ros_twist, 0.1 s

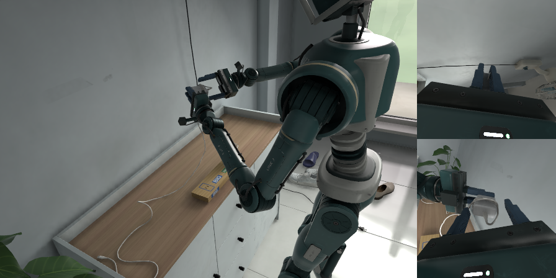R 526 -23 393, 51 86 0, 64 -38 66, 78. L 569 31 394, 81 -50 31, -30 10 95, 14. Base. Camera -104 895 809, 49 -71 -50, -84 -53 -8

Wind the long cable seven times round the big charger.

right_twist: {linear: {x: -0.003, y: 0.006, z: 0.007}, angular: {x: -1.13, y: -1.88, z: 0.02}}
right_gripper: {position: 0.078}
left_twist: {linear: {x: 0.017, y: 0.009, z: -0.001}, angular: {x: -0.10, y: 0.02, z: 0.00}}
left_gripper: {position: 0.000}
cmd_vel: {linear: {x: 0.000, y: 0.000}, angular: {z: 0.00}}
